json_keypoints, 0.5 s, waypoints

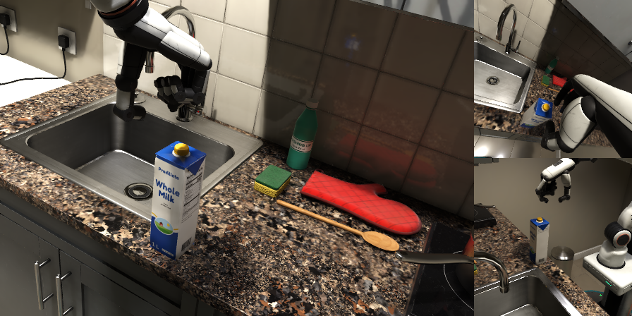R 435 -113 1221, 0 1 -100, 96 -28 0, 27, tips 23 33 155, 23 100 157, 9 62 105, -14 57 94, -31 55 85. Camera -109 -510 1560, 78 35 -51, 48 -86 15
{"arm": {"points": [434.8, -113.3, 1340.7, 412.7, -106.0, 1220.6, 457.9, -119.4, 1220.7], "thumb": [23.2, 32.7, 155.3], "index": [23.5, 100.2, 156.8], "middle": [9.1, 62.0, 105.0], "ring": [-14.0, 57.0, 93.5], "little": [-30.7, 55.0, 84.6]}}

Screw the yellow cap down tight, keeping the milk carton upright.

{"arm": {"points": [482.5, -133.6, 1303.7, 461.7, -126.5, 1183.6, 504.0, -139.0, 1183.7], "thumb": [23.5, 34.4, 154.8], "index": [23.8, 97.9, 156.9], "middle": [9.1, 62.0, 105.1], "ring": [-14.1, 57.7, 93.4], "little": [-30.2, 55.5, 85.1]}}
